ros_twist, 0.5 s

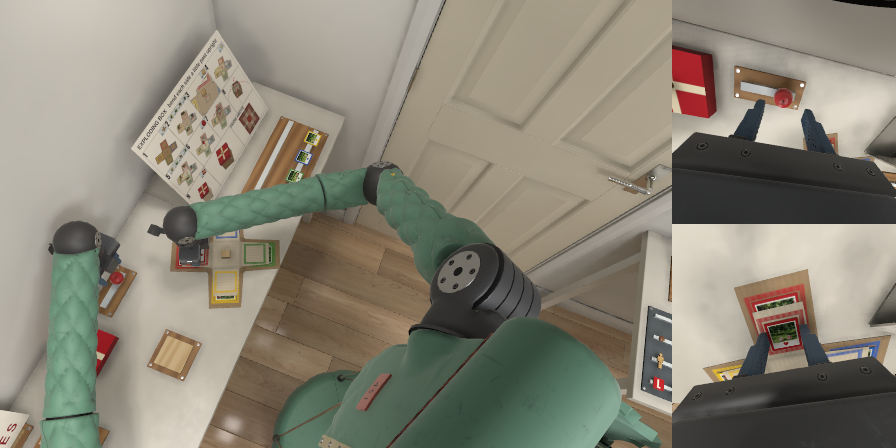R 676 -200 817, 0 0 -100, 55 -84 0, 43. L 807 -40 889, 0 0 -100, 14 -99 0, 52. Base. Camera 270 60 2076, 9 -39 -92, -87 -48 12

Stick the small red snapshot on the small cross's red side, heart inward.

right_twist: {linear: {x: -0.002, y: 0.000, z: 0.013}, angular: {x: 0.00, y: 0.00, z: 0.00}}
right_gripper: {position: 0.058}
left_twist: {linear: {x: 0.000, y: 0.000, z: 0.000}, angular: {x: 0.00, y: 0.00, z: 0.00}}
left_gripper: {position: 0.052}
cmd_vel: {linear: {x: 0.000, y: 0.000}, angular: {z: 0.000}}
